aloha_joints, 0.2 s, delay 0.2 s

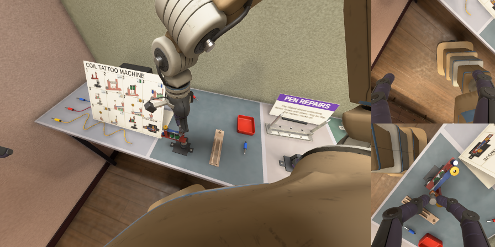R joints 141 3 -128 115 -39 32 -158, 321 -104 1011, 0 0 -100, 100 -2 0, 9, tips 0 -14 146, 0 12 147. L joints 163 38 -124 119 -82 54 -113, 283 299 1165, 0 0 -100, 0 -100 0, 126, tips 0 75 146, 0 -74 147. Torso joints 497. Base. Camera 89 -27 1357, 55 -23 -81, -38 -92 0
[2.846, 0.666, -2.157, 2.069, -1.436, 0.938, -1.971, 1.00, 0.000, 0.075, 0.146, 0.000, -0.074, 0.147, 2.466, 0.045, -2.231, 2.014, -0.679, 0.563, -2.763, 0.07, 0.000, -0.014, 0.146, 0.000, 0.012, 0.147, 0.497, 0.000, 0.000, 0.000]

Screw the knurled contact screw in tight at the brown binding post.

[2.846, 0.666, -2.156, 2.069, -1.437, 0.939, -1.970, 1.00, 0.000, 0.075, 0.146, 0.000, -0.074, 0.147, 2.415, 0.076, -2.163, 2.005, -0.776, 0.551, -2.026, 0.00, 0.000, -0.005, 0.143, 0.000, -0.001, 0.141, 0.497, 0.000, 0.000, 0.000]
